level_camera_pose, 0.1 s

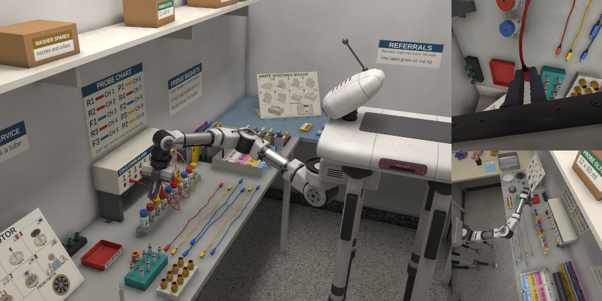R -276 880 1465, -23 97 -12, 97 22 -8, 11. Base. Camera 1934, 0 43 90, 100 0 0
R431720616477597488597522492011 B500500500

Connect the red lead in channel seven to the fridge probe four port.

R428705620471596502595529508000
